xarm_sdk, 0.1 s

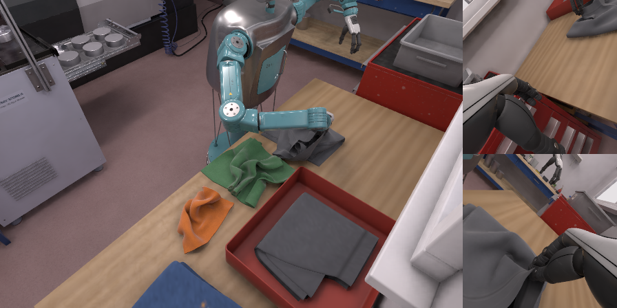R 519 -196 78, 1 20 -98, 6 98 20, 0, tips 15 42 126, 23 52 126, 5 50 127. L 372 332 183, 0 0 -100, -86 52 0, 83, tips 15 3 125, 21 -96 126, 4 -96 125. Base. Camera 748 -1087 867, -41 54 -74, 79 61 0
right.set_servo_cartesian([518.8, -196.1, 77.6, 168.3, -0.2, 176.7])
right.set_gripper_position(0)
right.move_thumb(14.8, 42.2, 125.6)
right.move_index(22.8, 51.5, 126.1)
right.move_middle(4.8, 50.4, 126.9)
left.set_servo_cartesian([372.3, 332.4, 182.6, 179.9, 0.0, -121.2])
left.set_gripper_position(739)
left.move_thumb(15.1, 2.8, 124.7)
left.move_index(21.1, -95.6, 125.5)
left.move_middle(3.9, -95.5, 125.4)
base.move(0.0, 0.0, 0.0)

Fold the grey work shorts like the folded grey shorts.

right.set_servo_cartesian([518.7, -202.4, 79.7, 167.6, -0.1, 176.2])
right.set_gripper_position(2)
right.move_thumb(18.5, 76.4, 109.3)
right.move_index(18.0, 28.2, 114.2)
right.move_middle(5.0, 36.4, 118.9)
left.set_gripper_position(734)
left.move_middle(4.0, -95.7, 125.4)
base.move(-0.1, 0.1, 0.0)
